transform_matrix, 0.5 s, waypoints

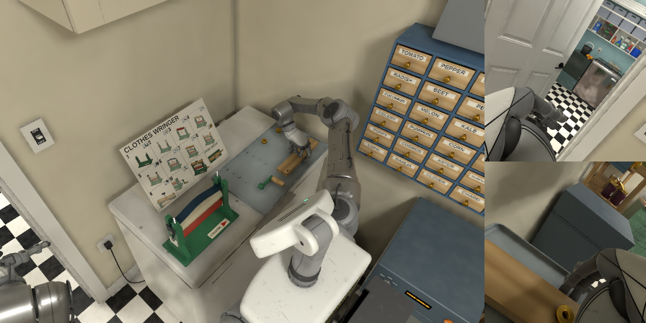R 489 -626 22, 0 0 -100, -100 -8 0, 63, tips 12 11 134, 26 91 136, 7 90 136, -11 43 71. L 605 420 376, 62 -65 -44, -69 -72 7, 104, tips 9 10 133, 25 -112 135, 6 -113 135, -11 -113 131. Base. Camera -74 335 1124, 47 -49 -73, -71 -70 1
right matrix: 0.077 -0.997 0.000 0.489 -0.997 -0.077 0.000 -0.626 0.000 0.000 -1.000 0.022; gripper: 0.063; thumb: 0.012 0.011 0.134; index: 0.026 0.091 0.136; middle: 0.007 0.090 0.136; ring: -0.011 0.043 0.071
left matrix: 0.361 -0.693 0.624 0.605 -0.262 -0.717 -0.646 0.420 0.895 0.070 -0.440 0.376; gripper: 0.104; thumb: 0.009 0.010 0.133; index: 0.025 -0.112 0.135; middle: 0.006 -0.113 0.135; ring: -0.011 -0.113 0.131
base: 0.000 0.000 0.000

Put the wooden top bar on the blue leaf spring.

right matrix: 0.078 -0.997 -0.004 0.489 -0.997 -0.078 0.005 -0.625 -0.006 0.004 -1.000 0.022; gripper: 0.052; thumb: 0.013 0.017 0.134; index: 0.026 0.083 0.136; middle: 0.007 0.084 0.135
left matrix: 0.360 -0.695 0.623 0.605 -0.263 -0.716 -0.647 0.421 0.895 0.069 -0.440 0.376
base: 0.000 0.000 0.001
